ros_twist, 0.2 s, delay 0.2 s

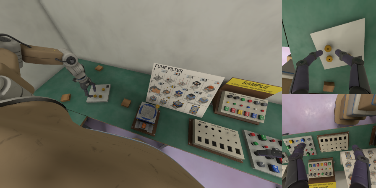R 271 -363 313, 0 0 -100, 0 100 0, 126, tips 0 -74 146, 0 74 147. L 276 560 66, 0 -1 -100, 95 31 0, 33, tips 0 25 146, 0 -25 147. Base. Head 28 55. Camera 79 35 654, 50 27 -82, 47 -88 0

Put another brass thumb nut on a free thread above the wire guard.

right_twist: {linear: {x: 0.000, y: 0.000, z: 0.000}, angular: {x: 0.00, y: 0.00, z: 0.00}}
right_gripper: {position: 0.126}
right_thumb: {thumb_x: 0.000, thumb_y: 0.000, thumb_z: 0.000}
right_index: {index_x: 0.000, index_y: 0.000, index_z: 0.000}
left_twist: {linear: {x: -0.001, y: -0.003, z: 0.001}, angular: {x: 0.00, y: 0.00, z: 0.00}}
left_gripper: {position: 0.033}
left_thumb: {thumb_x: 0.000, thumb_y: 0.000, thumb_z: 0.000}
left_index: {index_x: 0.000, index_y: 0.000, index_z: 0.000}
cmd_vel: {linear: {x: 0.000, y: 0.000}, angular: {z: 0.00}}
head: {pan: 0.00, tilt: 0.00}
